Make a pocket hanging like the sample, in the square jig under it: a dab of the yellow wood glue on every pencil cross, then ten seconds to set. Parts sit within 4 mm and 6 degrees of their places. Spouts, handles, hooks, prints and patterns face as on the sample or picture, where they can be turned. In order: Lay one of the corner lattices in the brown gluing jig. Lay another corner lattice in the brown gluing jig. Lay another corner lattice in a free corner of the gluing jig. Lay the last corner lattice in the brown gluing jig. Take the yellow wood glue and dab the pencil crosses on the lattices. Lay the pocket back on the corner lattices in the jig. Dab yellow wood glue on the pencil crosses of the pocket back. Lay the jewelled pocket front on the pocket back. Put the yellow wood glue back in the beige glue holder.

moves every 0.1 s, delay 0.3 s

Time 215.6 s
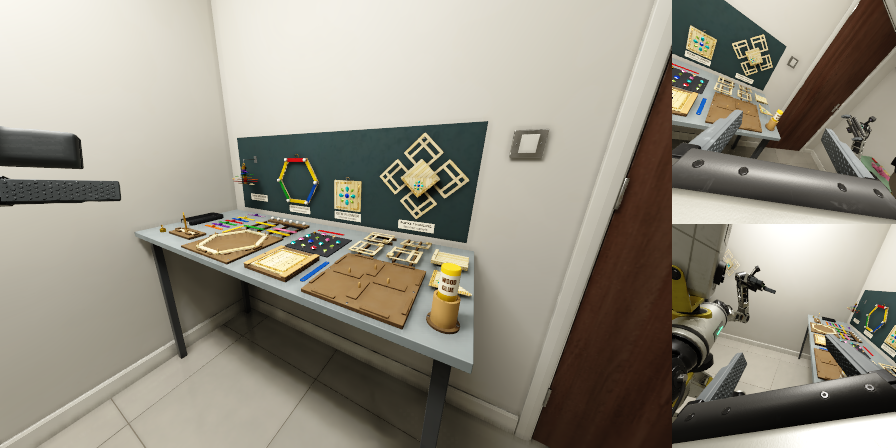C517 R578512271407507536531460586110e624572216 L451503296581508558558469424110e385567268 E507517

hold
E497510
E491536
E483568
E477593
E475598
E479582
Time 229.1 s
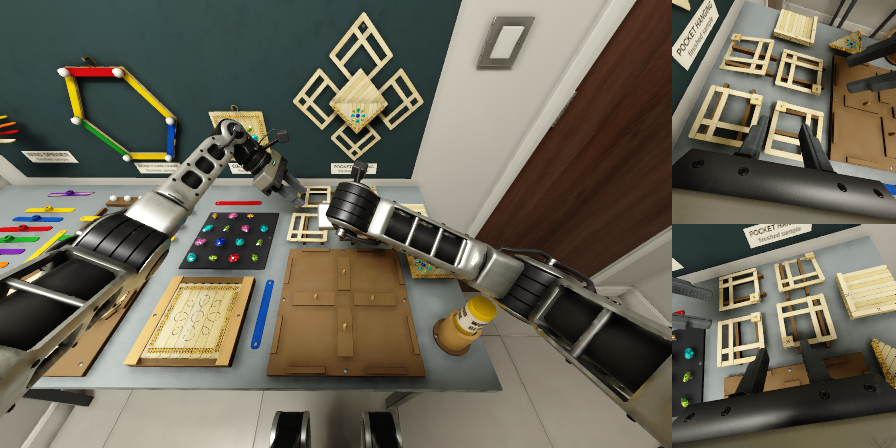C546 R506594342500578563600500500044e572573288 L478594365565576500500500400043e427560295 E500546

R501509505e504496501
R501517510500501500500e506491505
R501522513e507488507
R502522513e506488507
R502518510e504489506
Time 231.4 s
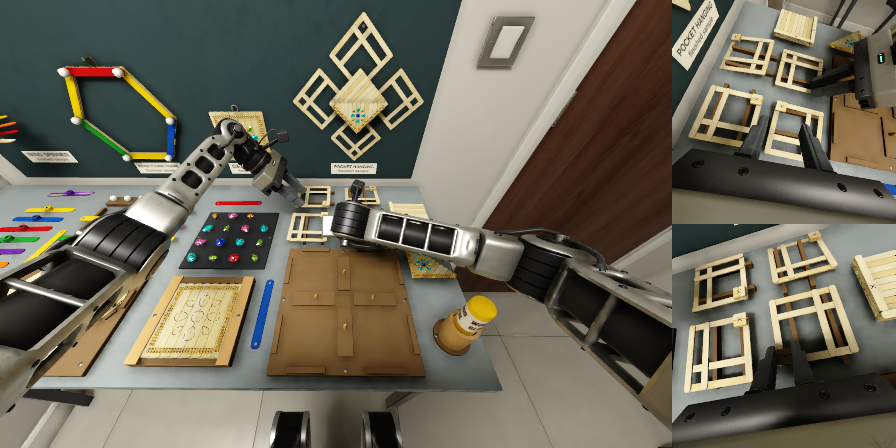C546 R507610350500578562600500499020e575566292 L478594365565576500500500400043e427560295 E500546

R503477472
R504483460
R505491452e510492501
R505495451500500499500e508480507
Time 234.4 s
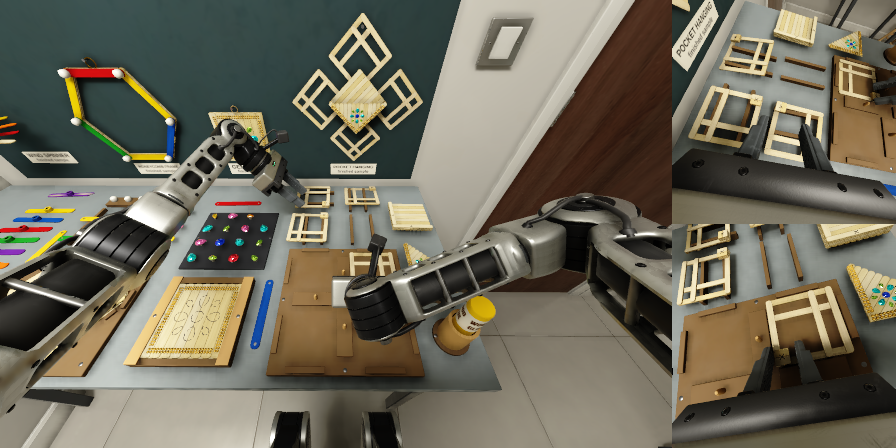C546 R513610312501579562600499499030e580552297 L478594365565576500500500400043e427561295 E500546

R496489499
R499477503
R504471510501500500500
R507478527e513479501
R510489542502500500503e517482498
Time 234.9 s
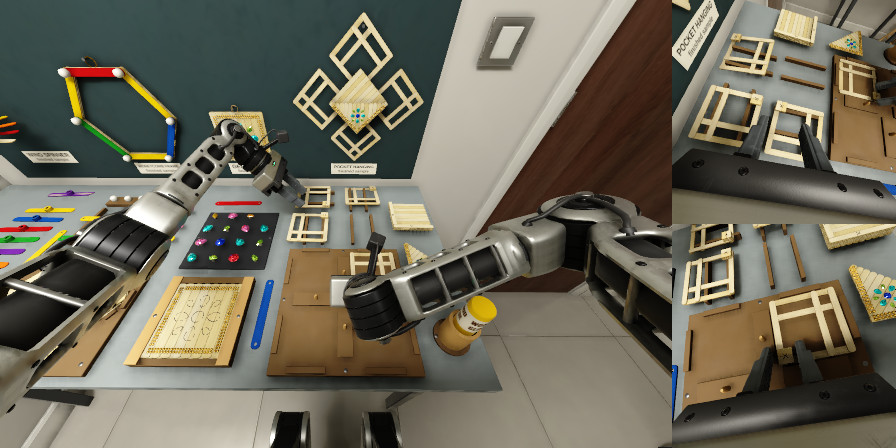C546 R512608312501579562600499500032e580552297 L478594365565576500500500400043e427560295 E500546

R513496551e517486496
R513498552502500501500e514489496
R513498552502500501500
R512499551502500500503 L501501500
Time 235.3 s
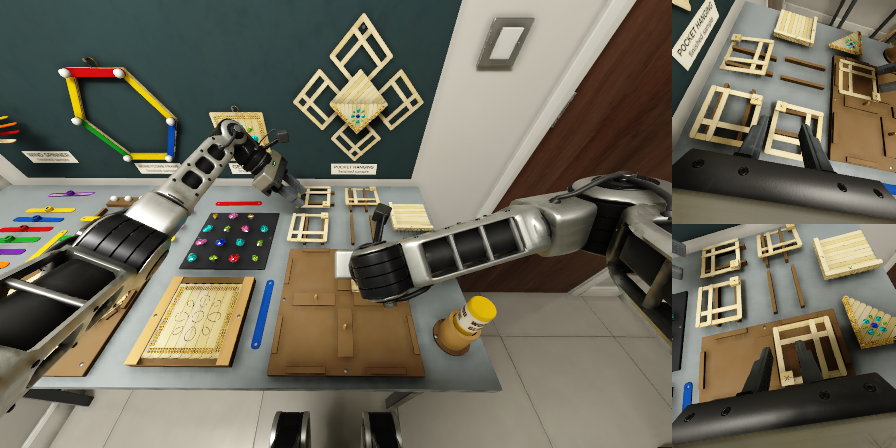C546 R515600322501578563600499500035e585544298 L478594365565576500500500400043e427561295 E500546

R512499551502500500500 L505504501500501500500
R512499551502500500500e498494502 L511509501
R513499551502500500500 L519514503501501500500
R512499551502500500500 L525519503501502500500
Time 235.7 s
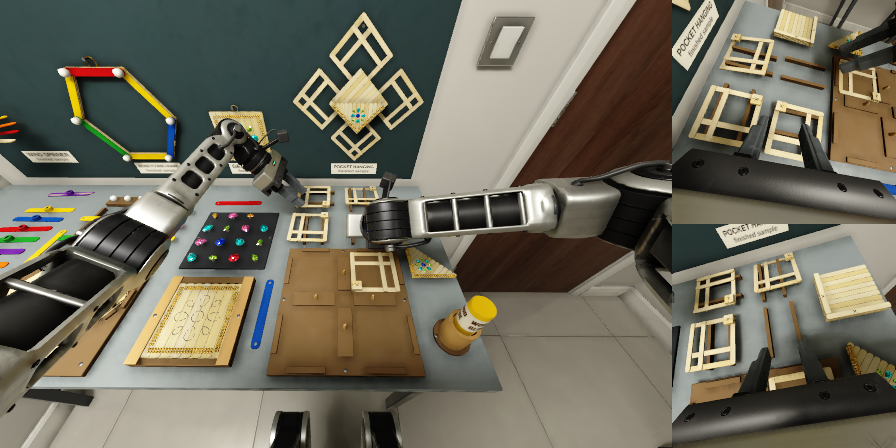C546 R520599342500577564600500500038e589541296 L478594365565576500500500400043e427560295 E500546

R512499551503500501500 L524520502
R512499550503500501503 L519518501500501500500
R511499546502500500500 L513517501500501500500
R509499541e480499508 L510515501
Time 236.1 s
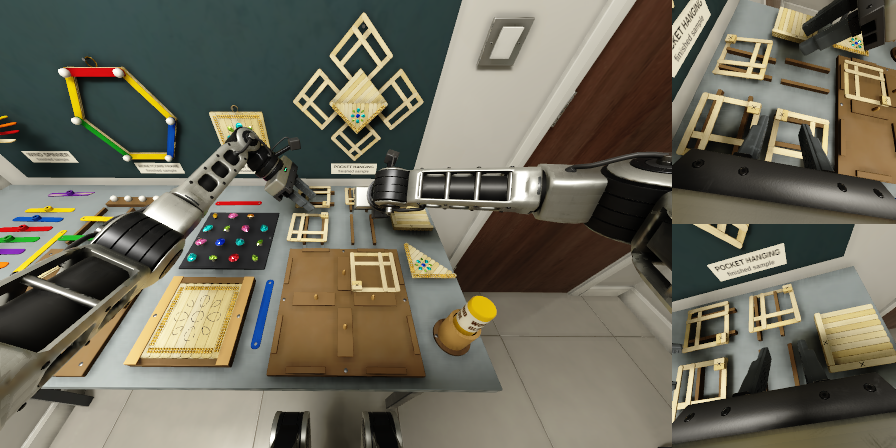C546 R526599366501575566600500499038e587539298 L486600366565576499498500400043e433561297 E500546

R506500529501500500500 L507513500
R503500518 L505510500
R501501507501500500500 L503506500
L501502500
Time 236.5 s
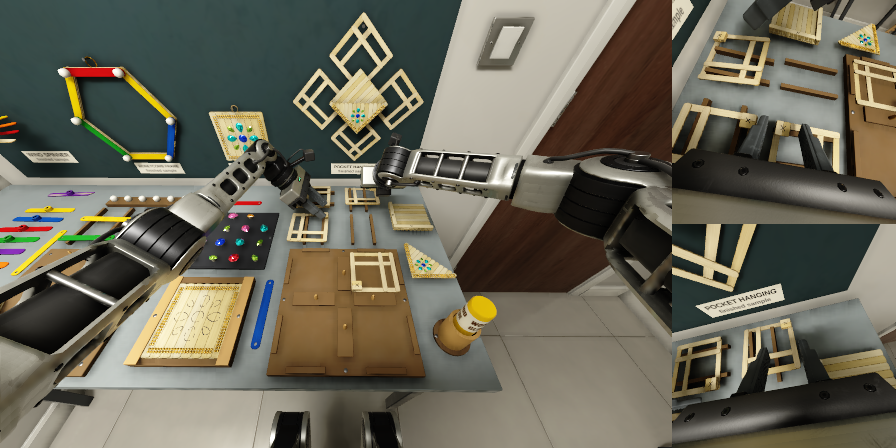C546 R530598386500573568600500499041e581540300 L492607367565576498497500400043e440560298 E500546

hold
hold
hold
hold
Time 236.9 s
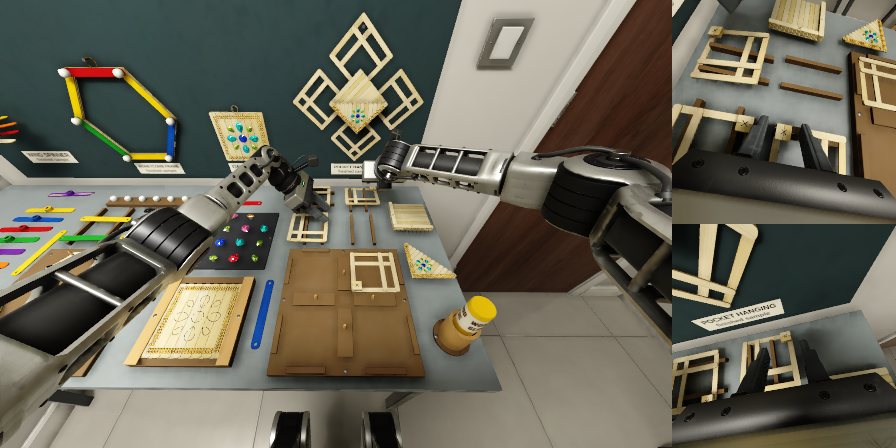C546 R531598391500572569600500499041e578540301 L494610367565576498497500400043e442560298 E500546

R500500500 L500500500500500500460
L500500500500500500460
L500500500500500500461
hold
hold
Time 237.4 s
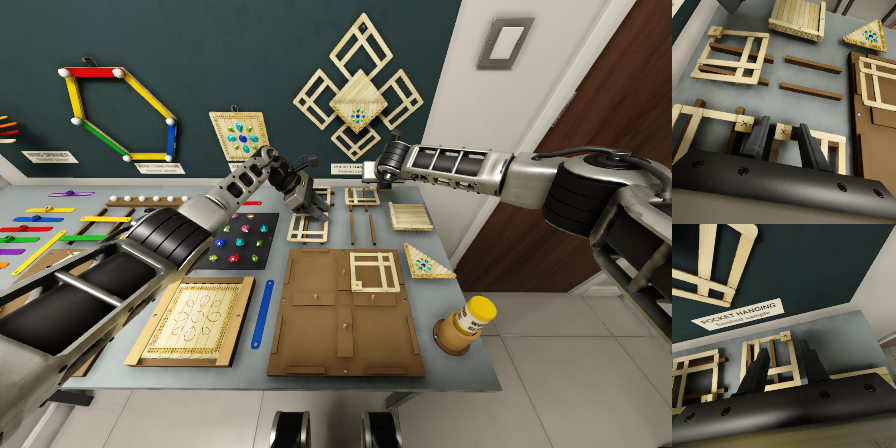C546 R531598391500572569600500499041e578540301 L494610367565576498497500400023e442560298 E500546

hold
L500494498
L502486496500499500500
L508477491500496500500e486515491
L515472486500492500500
L522479483500487500500
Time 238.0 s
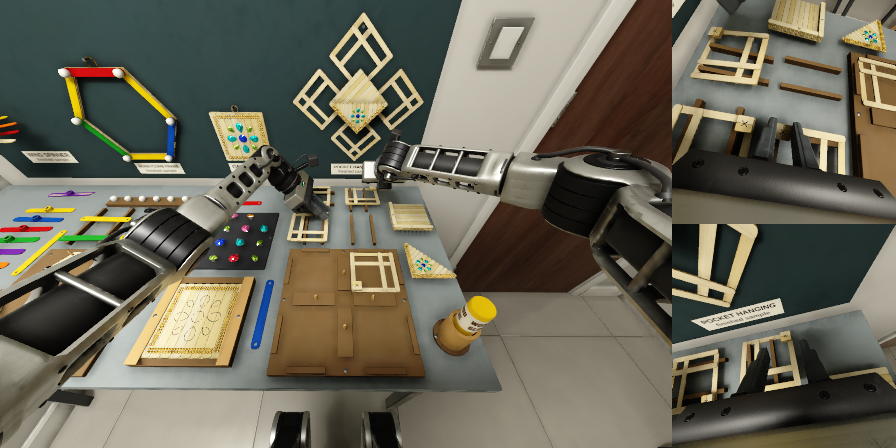C546 R531598391500572569600500499041e578540301 L494610366565576498497500400020e441560297 E500546

L528490483500483500500
L531495483500481500500
L531495483500480500500
L530495483500480499500
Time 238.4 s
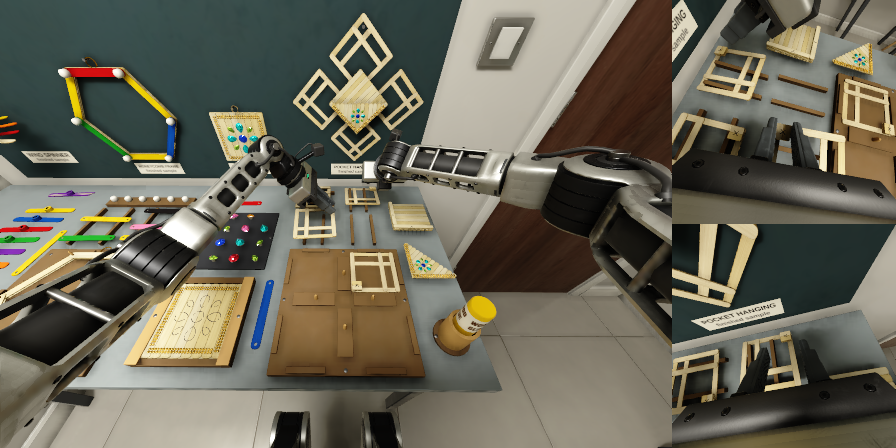C546 R531598391500572569600500499041e578540301 L498600362565576504505501400020e435568293 E500546

L529495483500481499500e512516489
L526496482500481499500
L522497479500480500500
L517497477500480500500
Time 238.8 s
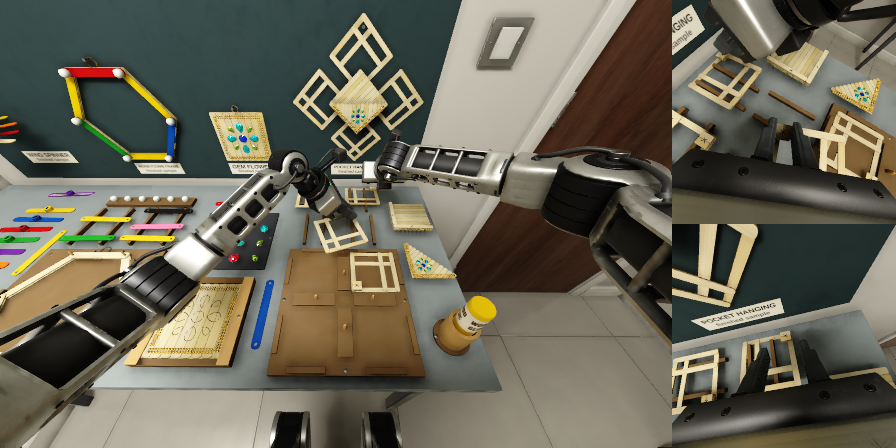C546 R531598391500572569600500499041e578540301 L511598355561576522533501406020e435576287 E500546

L513498475499480500500
L508499473499480500500e508509491
L504499471500480500500e501503497
L499499469500480500500e495498502
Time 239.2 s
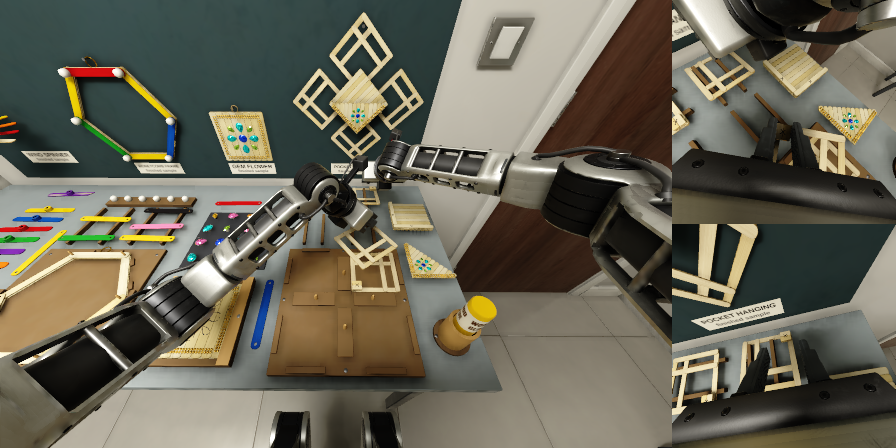C546 R531598391500572569600500499041e578540301 L522596345551576541561501421020e441582282 E500546

L496500467500480500500e490486514
L492501464500480500500e486475524
L487502462499480500500e490470526
L484503461499480500500e500473522
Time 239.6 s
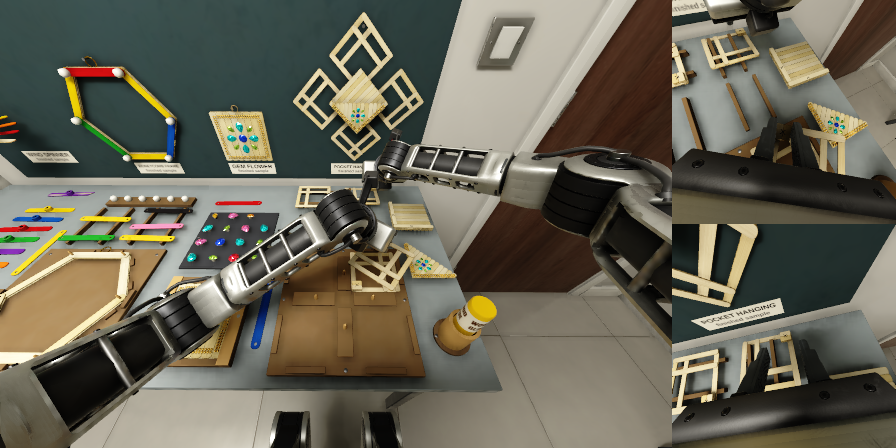C546 R531598391500572569600500499041e578540301 L524595333537576554581501442020e442584280 E500546

L484503461499480501500e509480516
L485502460499480501500e517490509
L485503461499481500500e521495504
L488509467499484500500e520488508
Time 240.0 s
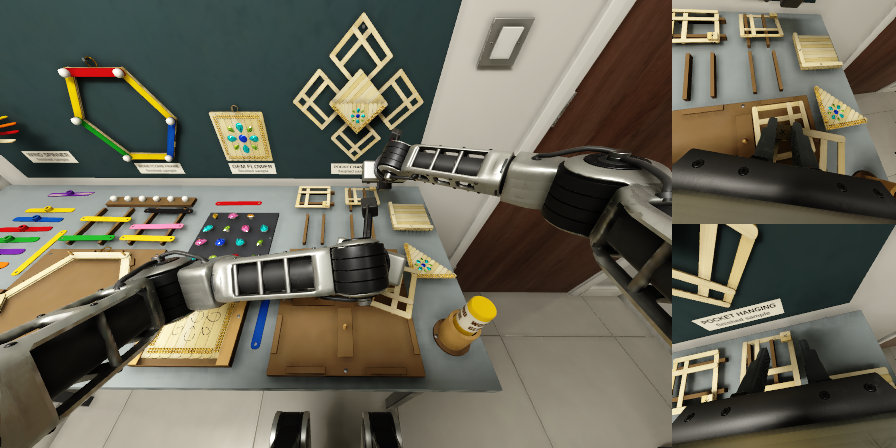C546 R531598391500572569600500499041e578540301 L520596319523575562593501464020e439574289 E500546

L491515475499488500500e519474515
L495518487499493501500e513475514
L498517496e507484508
L499510499499499500500e502494503
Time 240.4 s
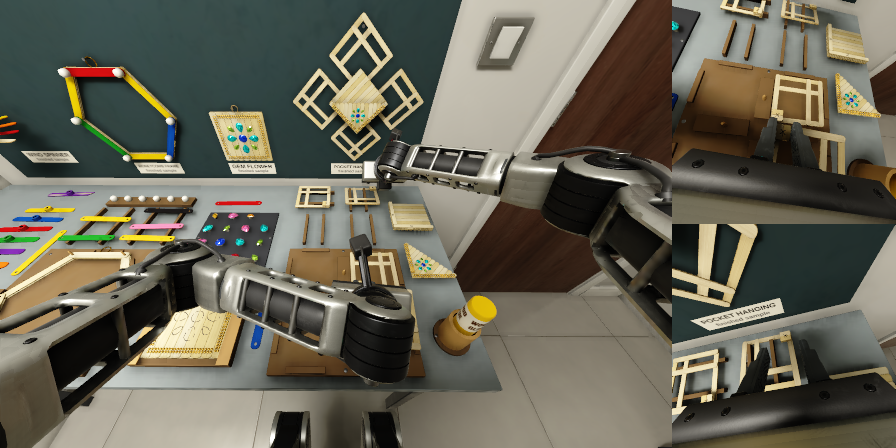C546 R531598391500572569600500499041e578540301 L513598301504575566600501493020e446569293 E500546

hold
L500500500
hold
L501501500
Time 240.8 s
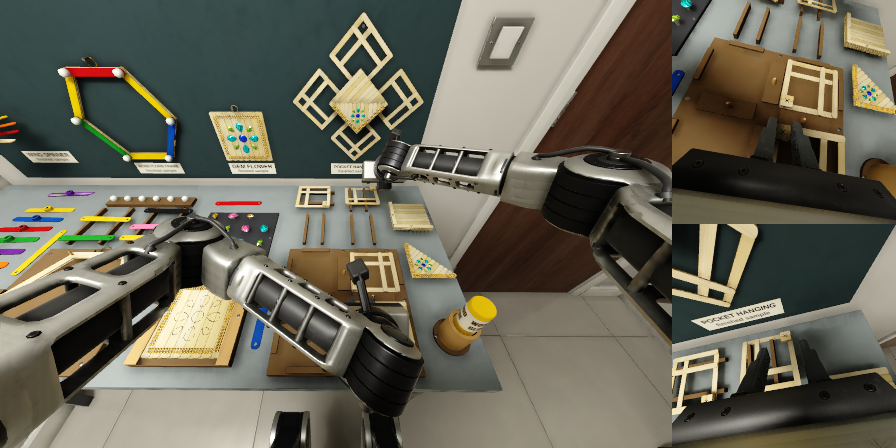C546 R531598391500572569600500499041e578540301 L512604298499576565600501500020e449562297 E500546

L501504500e502497501
L501508500501501500500e502496502
L500509501e502495502
L500510500e502496502
L500509500e503495502
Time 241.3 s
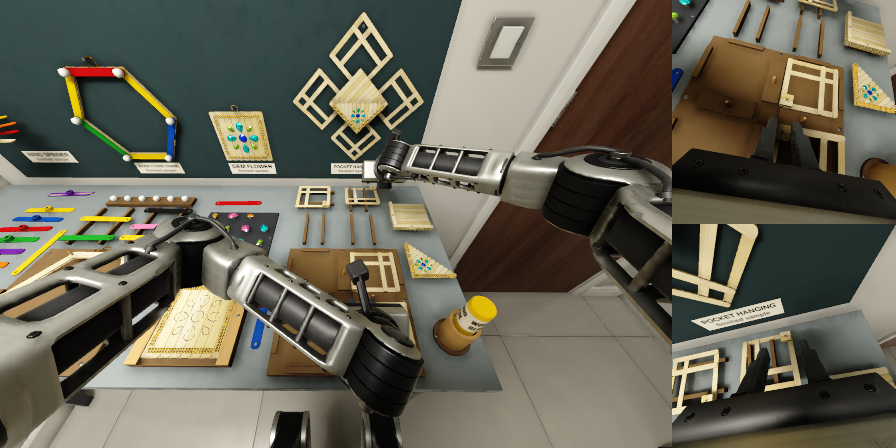C546 R531598391500572569600500499041e578540301 L512604298499576565600501500020e449561297 E500546

L500507500e503495502
L500504500
hold
hold
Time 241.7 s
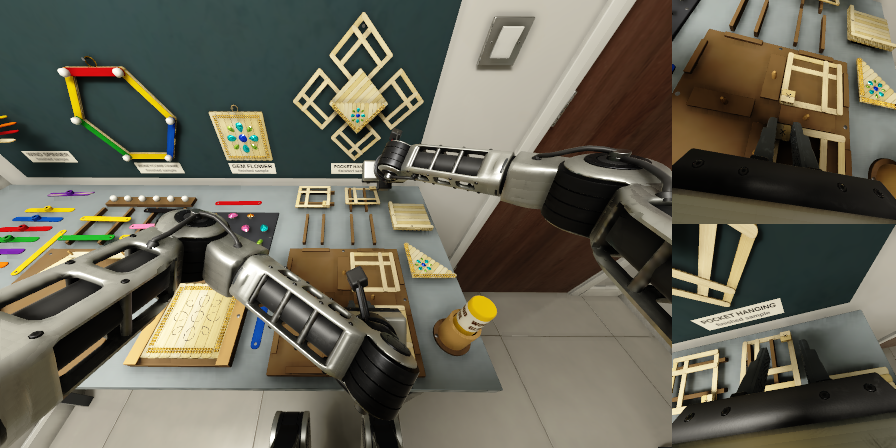C546 R531598391500572569600500499041e578540301 L512609298500575566600501499020e450559298 E500546

L500500500
L500500500500500501512
hold
hold
hold
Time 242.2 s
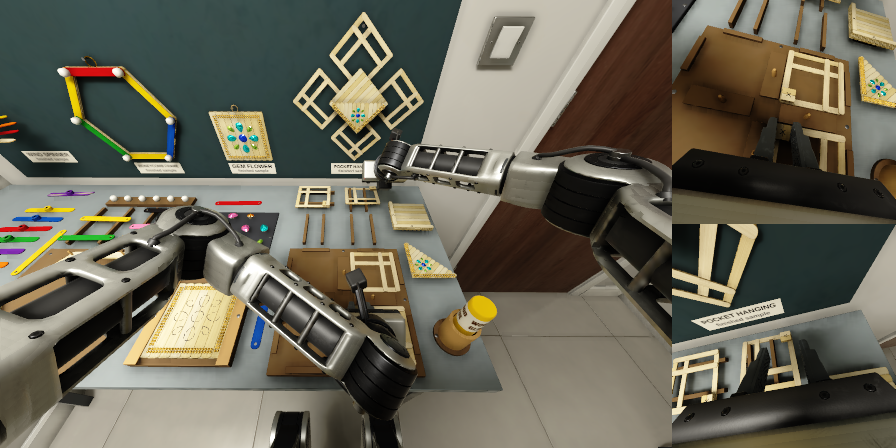C546 R531598391500572569600500499041e578540301 L512610298500575566600501499020e451559298 E500546

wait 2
L500494499e501494502
L499487498e502487505
L496477500e502476509
L490471503e497463513
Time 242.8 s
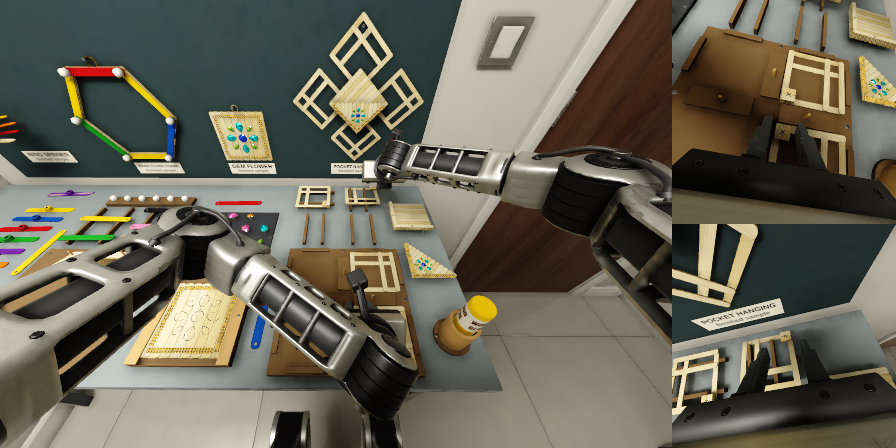C546 R531598391500572569600500499041e578540301 L512610298499575566600502499032e451559298 E500546

L477474512499500500500e483451514
L465482521499500500503e467447511
L458488526499499500500e452458505
L457490527498499499500e445471496
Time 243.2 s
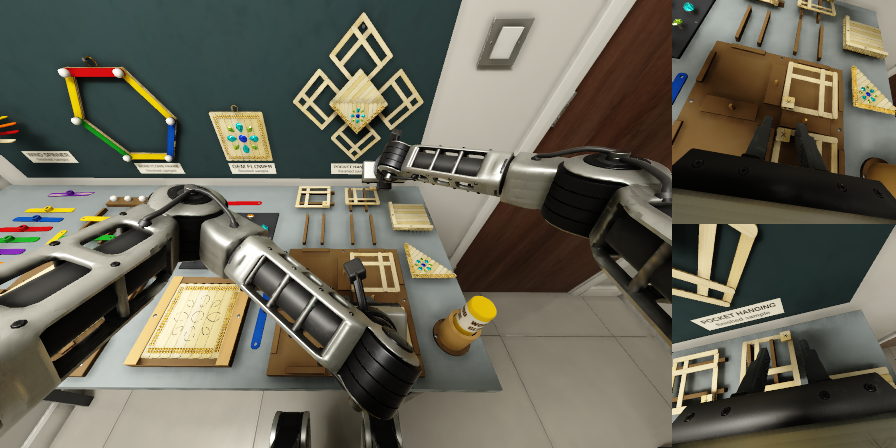C546 R531598391500572569600500499041e578540301 L510601298500575566600502499032e451549302 E500546

L457492527e440479491
R500501501 L457491528499500500500e443481484
R500505505 L456492527e444483479
R500507510 L456491526499500500504e446482474
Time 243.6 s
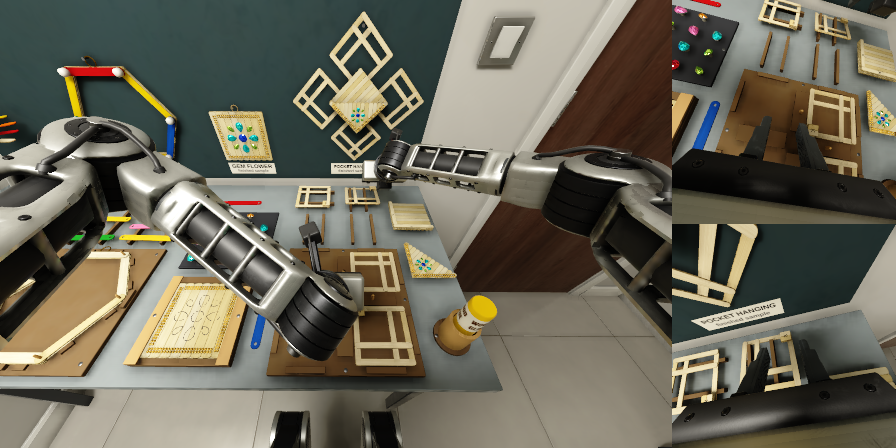C546 R531598391500572569600500499041e578540301 L494595308500576565600501499035e433531304 E500546

R500514516499500500500 L455491525
R500520521 L455491524499499500500
R500519520 L455491523
R500516515500499500500 L455491522499500500500
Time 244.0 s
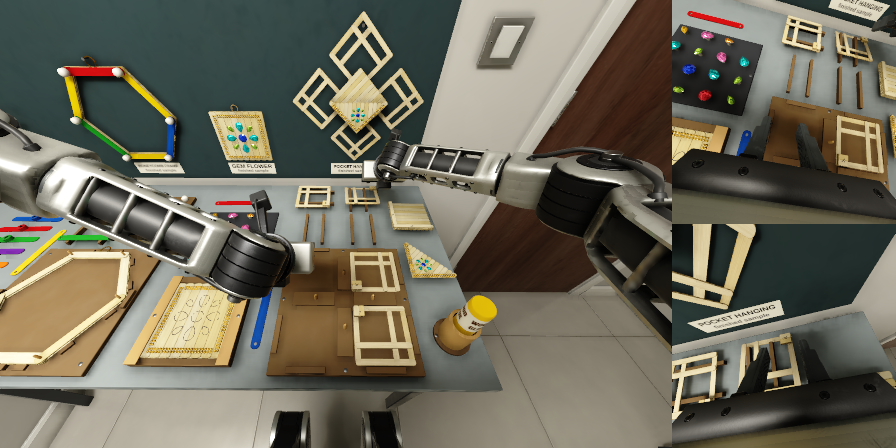C546 R531600393500572569600501499041e576541301 L475591319500577563600500499039e409523295 E500546

R501514511 L458492520499500500500e469494465
R500513509 L463493518499500500503e478495471
R500512507 L474495514
R500509506 L484497509
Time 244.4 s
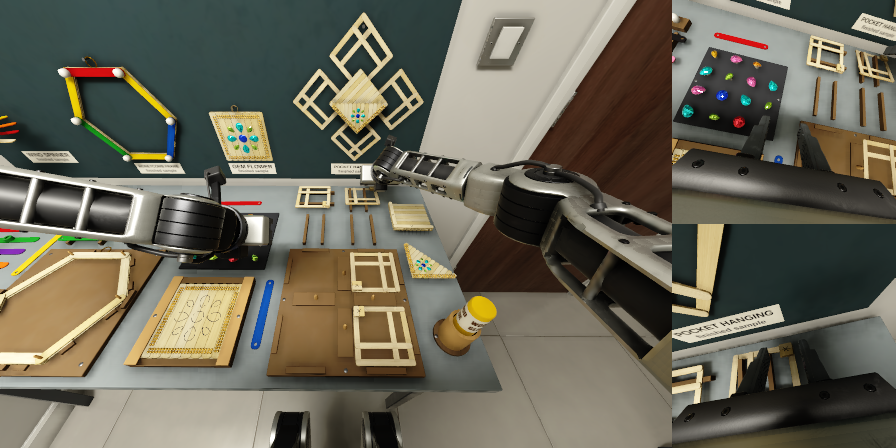C546 R531608401500573568600500500041e564546302 L456587329500578562600500500039e390520280 E500546

R500505503 L493498504
hold
L500500500
hold
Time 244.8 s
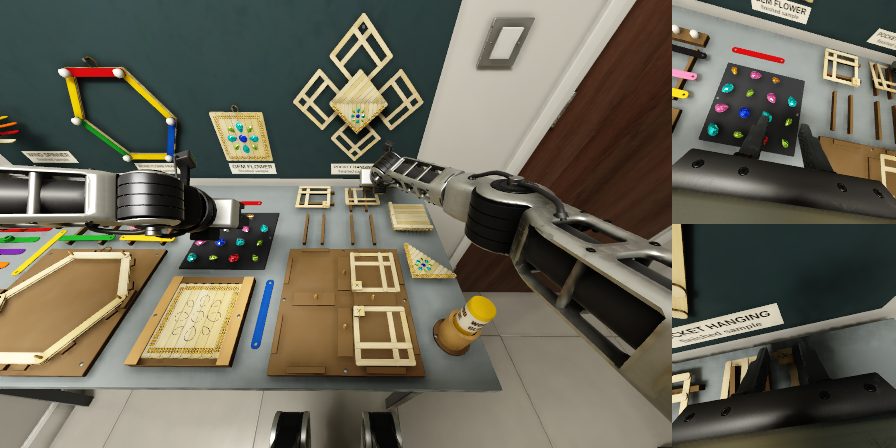C546 R532612404500573568600500500041e556550302 L445585335500579562600500499042e383519270 E500546

hold
hold
R500503499
R501504499499500499500
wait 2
R501505498
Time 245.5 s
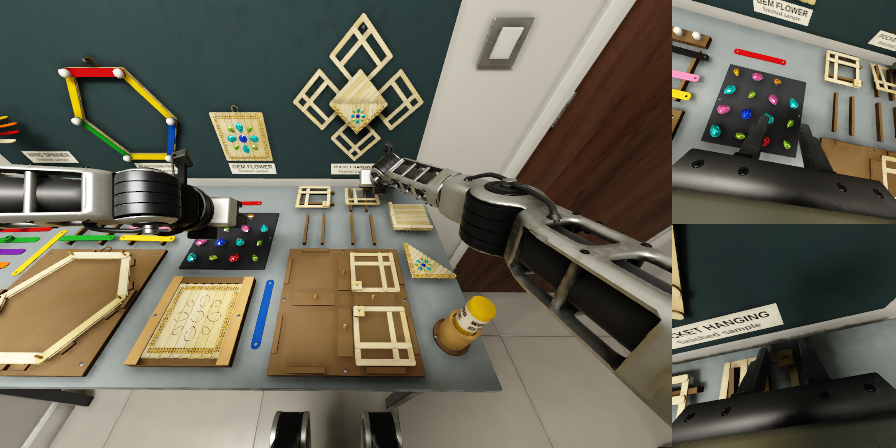C546 R531613404499573569600501500041e555550302 L444585335500579562600500500042e383519270 E500546

R501505498499500499500
hold
hold
R501503499
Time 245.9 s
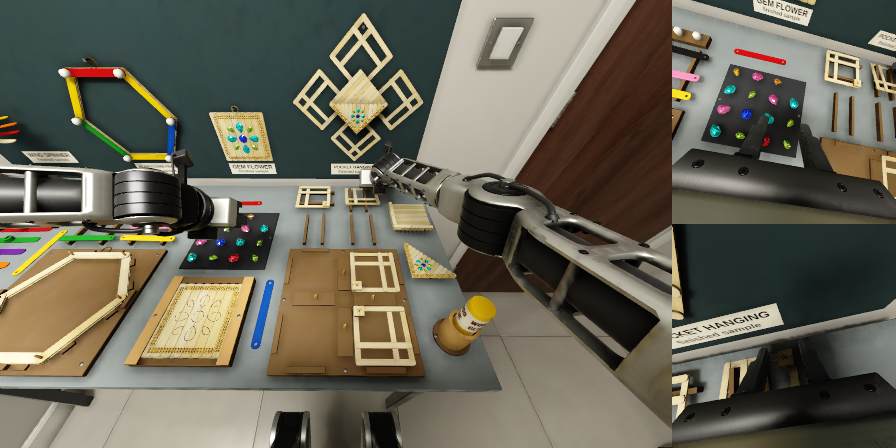C546 R531613404499573569600501500041e554550302 L444585335500579562600500500042e383519270 E500546

R501501500499500499485
R501500500
hold
hold
hold
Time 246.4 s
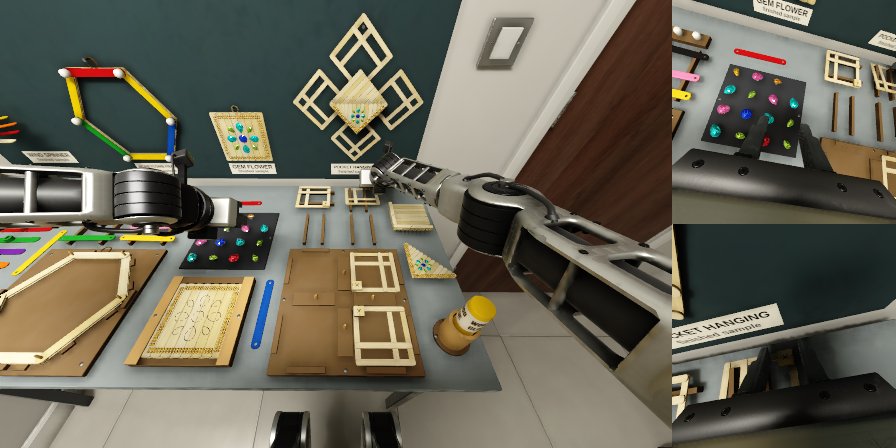C546 R531613404499573568600500500027e554550302 L444585335500579562600500500042e383519270 E500546

R500501500
hold
R499501499
hold
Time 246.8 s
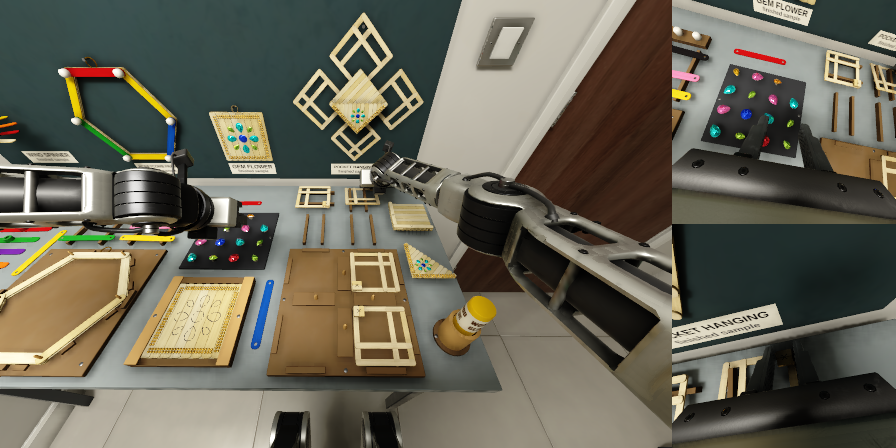C546 R532613404500573568600500500026e554550302 L444585335500579562600500500042e383519270 E500546

hold
hold
R501500500501500500474
hold
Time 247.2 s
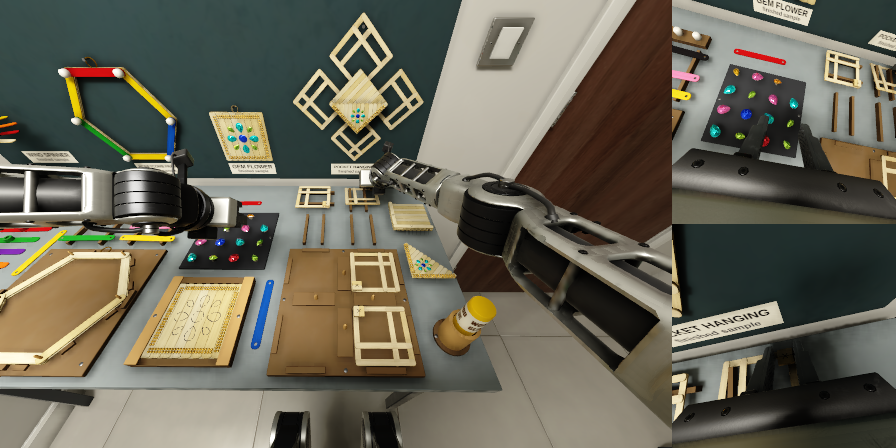C546 R531613404500573568600500500026e554550302 L444585335500579562600500500042e383519270 E500546

hold
hold
hold
hold
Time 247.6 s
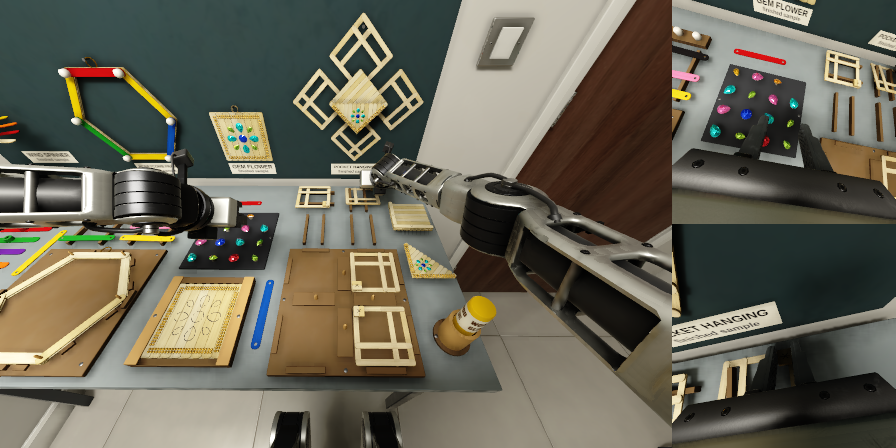C546 R532613404500573569600500500020e555550302 L444585335500579562600500500042e383519270 E500546

R499495499
R498487497
R497476492
R495470484
R492475471
R488485459501500500500
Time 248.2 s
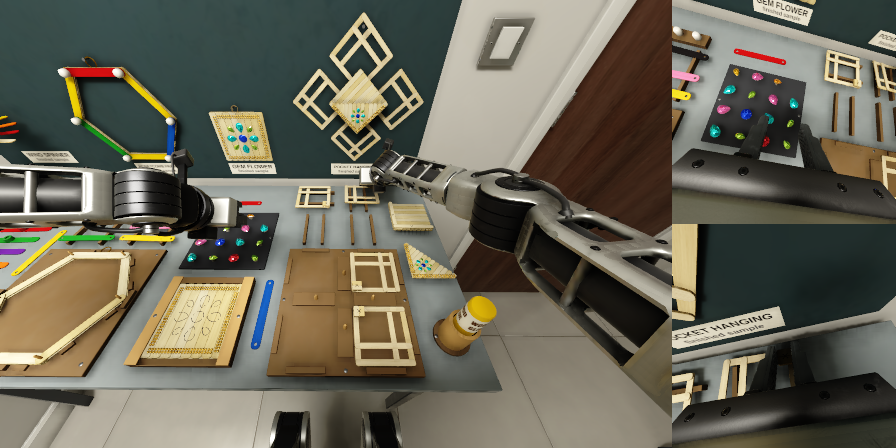C546 R531610404500572569600500500020e558549302 L444585335500579562600500500042e383519270 E500546

R485493452502500500500
R484497450503500500500e526494493
R483499449
R483500449502500500500
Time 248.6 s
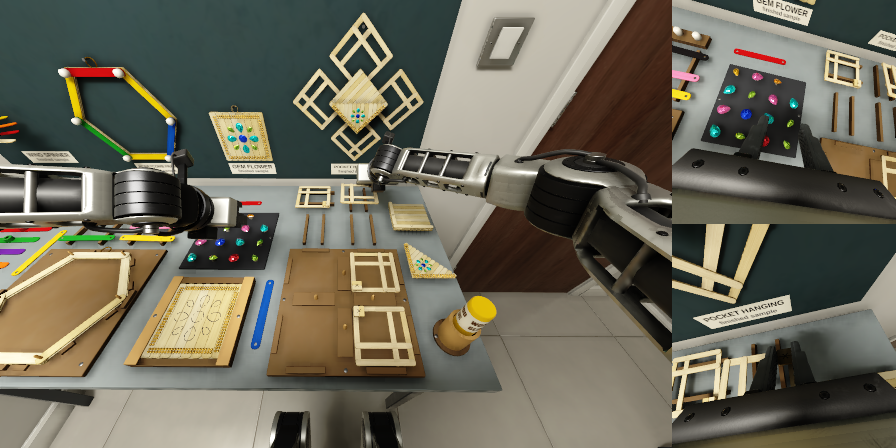C546 R527600390500571570600500500020e574541302 L444585335500579562600500500042e383519270 E500546

R483500449502500500500
R484500448502500500500
R483499448502500500500e500505499 L505501504
R483499449503501500500e495505501 L511502509
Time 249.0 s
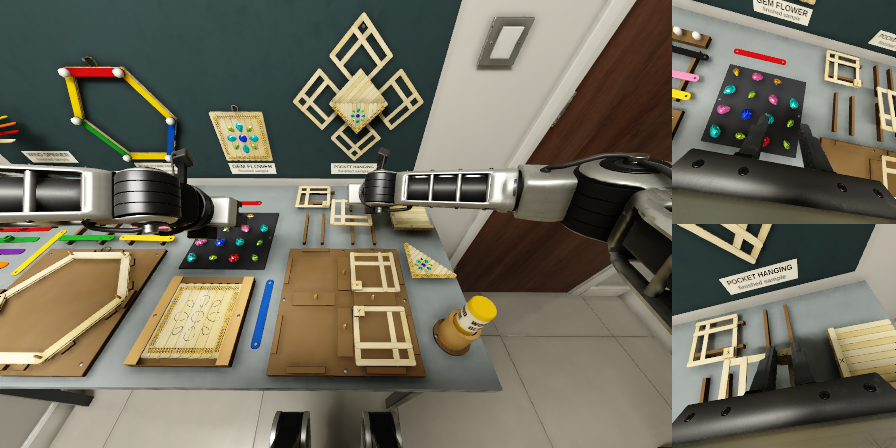C546 R520599368500568573600500500020e582540299 L444585335500579562600500500042e383519270 E500546

R483500449e490509502 L522505517501500500500
R483500448502500500500e485510503 L531507524
R483499449502500500500e480507505 L539508529502500500500
R483499449502500500500e471495510 L543508532
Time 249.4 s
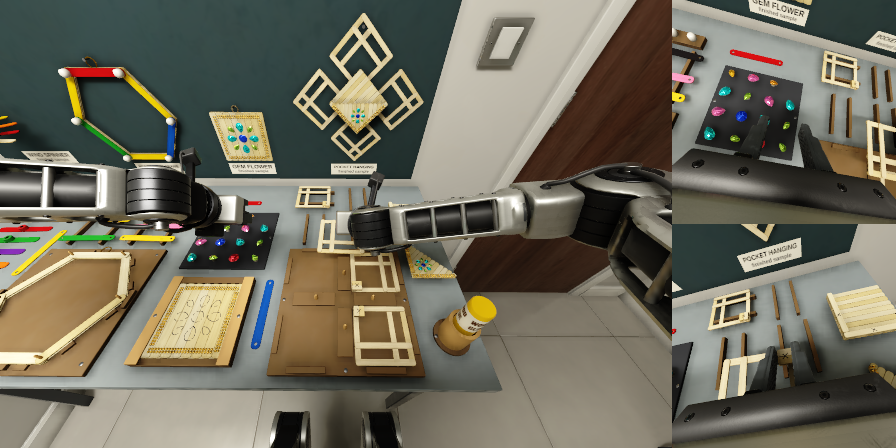C546 R513598346500565576600500500020e583543299 L447586338500579562600500500042e385519273 E500546

R483499449502500499500e460486513 L544509533502500500500
R484499449503500499500e451484512 L544509534502500500500
R484499449e445486508 L544509534502500499500
R484500451502501500500e440489503 L544508534502500499500
